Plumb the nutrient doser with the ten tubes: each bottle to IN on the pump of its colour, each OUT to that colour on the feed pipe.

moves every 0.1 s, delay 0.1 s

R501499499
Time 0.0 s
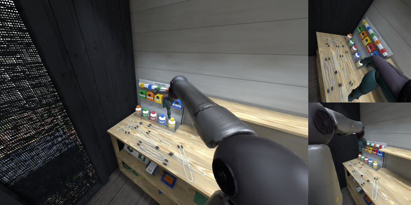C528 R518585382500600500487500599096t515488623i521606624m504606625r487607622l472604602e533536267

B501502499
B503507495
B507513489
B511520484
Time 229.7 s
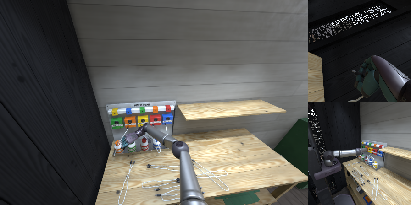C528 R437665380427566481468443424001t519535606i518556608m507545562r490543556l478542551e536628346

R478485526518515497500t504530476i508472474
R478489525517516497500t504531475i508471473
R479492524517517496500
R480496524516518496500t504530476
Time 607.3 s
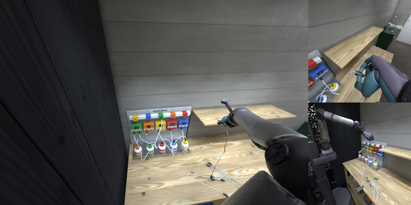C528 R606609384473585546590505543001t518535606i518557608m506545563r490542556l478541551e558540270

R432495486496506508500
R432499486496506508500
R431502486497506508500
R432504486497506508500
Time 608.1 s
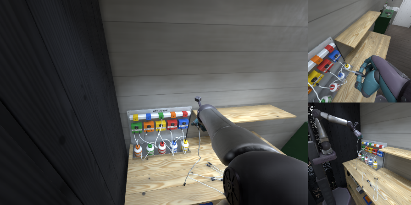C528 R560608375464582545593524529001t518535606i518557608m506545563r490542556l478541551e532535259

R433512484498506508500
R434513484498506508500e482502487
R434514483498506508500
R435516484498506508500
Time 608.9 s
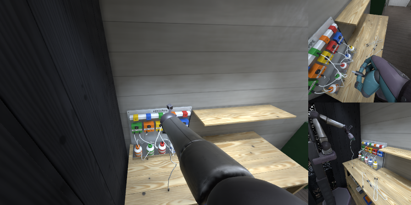C528 R515617366457577547590542515001t518535606i518557608m506545563r490542556l478541551e524536253

R468513522500502506500e569506567
R484511538500501506500e556514572
R498511552500500505500e541520571
R513512561499500504500e533524566
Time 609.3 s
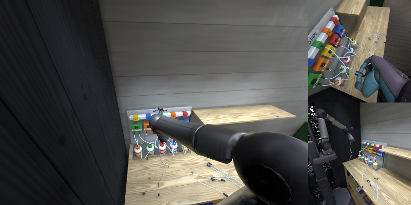C528 R502622372453574547587548512001t518535606i518557608m506545563r490542556l478541551e544537272

R524514563500500504500e529526559
R530518560500500504500e527528552
R534523556500500505500
R535531550500501505500t502520487r499501500l500500499
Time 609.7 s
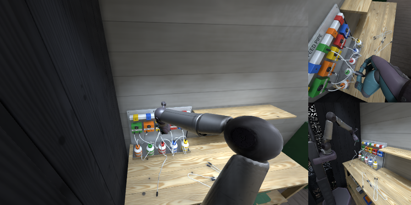C528 R508627392449573546585552511001t518535606i518557608m506545563r490542556l478541551e555546293

R536539544500501505500
R533548536500500504500e521533535
R529555530500500504500e520535534
R523560524500500504500e517536533
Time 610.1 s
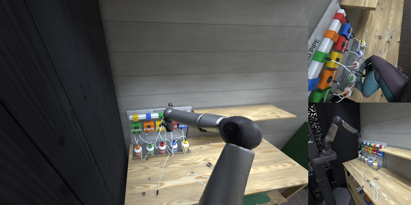C528 R519639408445570546582557511001t518535606i518557608m506545563r490543556l478541551e563556306

R516564520500500504500e513536532
R509566515500500504500e508537532
R504567513500501504500e504539532
R500567514500501504500e501542532
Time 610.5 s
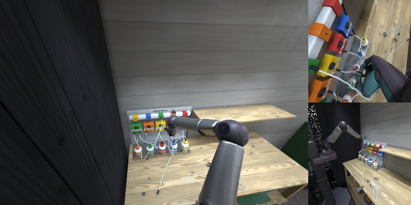C528 R524660416442568545579561511001t518535606i518557608m506545563r490543556l478541551e568568317

R496565519500500504500e497546534
R494558530500500503500e492552536
R492548542e487556536
R491534554e481559534
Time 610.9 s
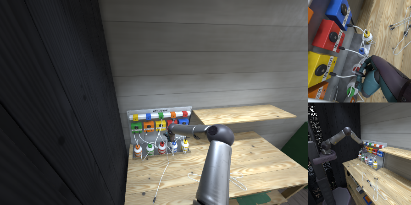C528 R524682423439565545576564510001t518535606i518557608m506545563r490543556l478541551e567583329

R491520558e476557530
R494509543e480542521
hold
hold
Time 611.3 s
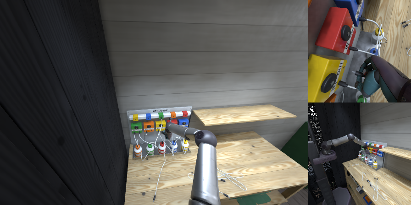C528 R521692440438565545576565510001t518535606i518557608m506545563r490543556l478541551e561602338

hold
hold
hold
hold
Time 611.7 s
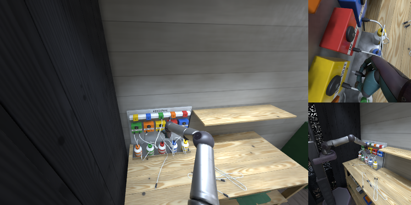C528 R521692442439565545576565510001t518535606i518557608m506545563r490543556l478541551e560603339

hold
R500500503499500500500
R500501507
R499502511498500499500
R500502511498500499500
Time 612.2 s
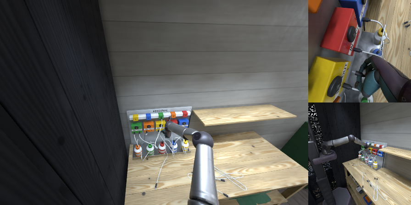C528 R521692444439565545576565510001t518535606i518557608m506545563r490543556l478541551e560604340

R499501509
R499500507499500500500
R499500505
R500499504
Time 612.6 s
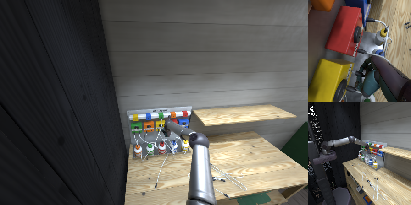C528 R521693447439566543576564509001t518535606i518557608m506545563r490543556l478541551e557608342

R500498503500501500500
R500498502499501500500
R501497502499502500500
R501497502499502500500
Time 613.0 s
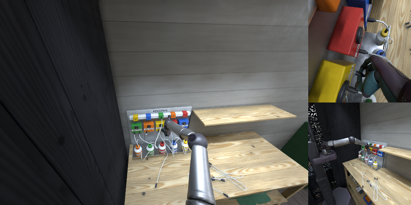C528 R520693448439567543576564508001t517535606i518557608m506545563r490543556l478541551e555610342

R502496502499502500500
R502495503498502500500
R501496503498503500500
R499497504498503500500
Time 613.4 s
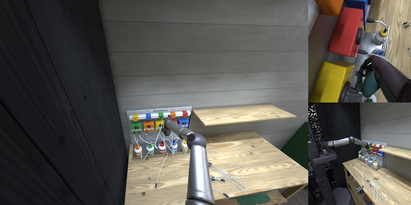C528 R521692449440568543576564505001t516535606i518557608m506545563r490543556l478541551e554610343

R499498503498503500500
R499498504
hold
hold
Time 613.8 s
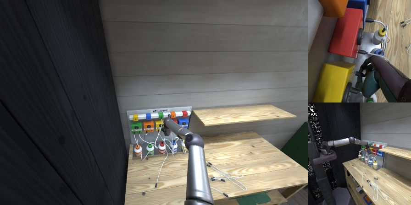C528 R521692450442569543576564500001t515535606i518557608m506545563r490543556l478541551e552612344

hold
hold
hold
R500498503501499500500t506525482i506475481
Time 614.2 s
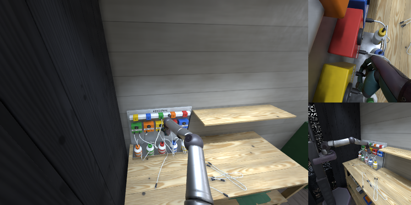C528 R521692450442569543577564500001t515535606i518557608m506545563r490543556l478541551e551612344

R500498504502498500500t506526481i506474480
Rt507527480i507473479
R500498503502498500500
R501499501505495500500
R502499498508491501500t505521486i505478485
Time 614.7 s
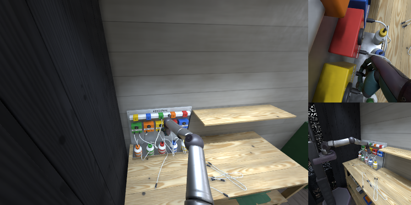C528 R521692450441568543577564502000t515536605i518558608m506545563r490543556l478541551e552612344

R502499497507492501500t502508496i502491496
Rt499499500i500501500
R501499498t499497500i500503500
Rt498496500i499503500
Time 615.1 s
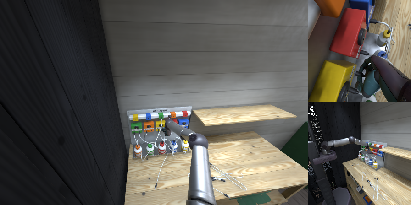C528 R521692449437565543575564512002t516535606i519558608m506545563r490543556l478541551e556610342

hold
R500499497
R499499491499501500500
R498500486498502500500t501501500i500501500m500500502r500499501l500499501e505495498
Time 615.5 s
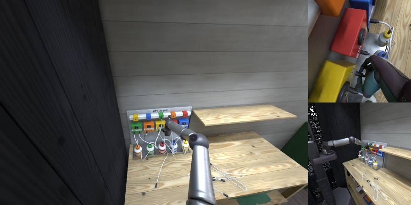C528 R521692449437565543575564513007t514531606i518561608m506545563r490543556l478541551e557610342

R498501487t502501500m500499506r500500503e504495498
R498501492m500498507r500499504l500499504e501498499
R498501496t502500500m500499507l501499504e498500501
Rm500500505r500498506e498502501
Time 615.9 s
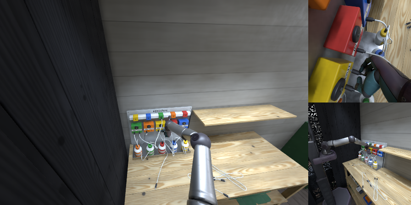C528 R520693446438566543576565511006t516532606i518562608m506544568r490542558l478540552e558607341

Rm500500504l501499505
Rt501505500i501494499m500500504r500499505l501499505
hold
Rm500501502
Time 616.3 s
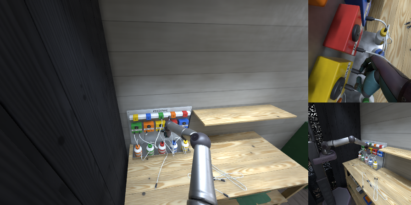C528 R520693445438566543576565511005t517532606i518561608m507543573r490540564l479539558e558607341

Ri500501500
Rt500501500i500501500
Rt500501500
Rt500500499i500496498
Rt501509494i502487493m500500498r500500498l500501498
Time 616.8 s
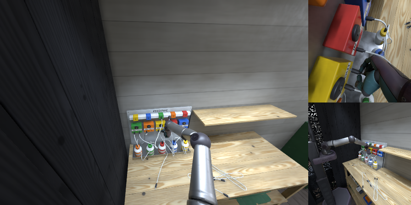C528 R520693445438566543576565510000t518537606i519559608m507543574r490540566l479539560e558607341

Rt503519486i505478485m500500497r500500497l501500497
Rt503522484i505477483m500500497
Rt503521486i505479485m500500497r500500497l501501497
Rt503521486i505479485m500500497r500500497l501500497
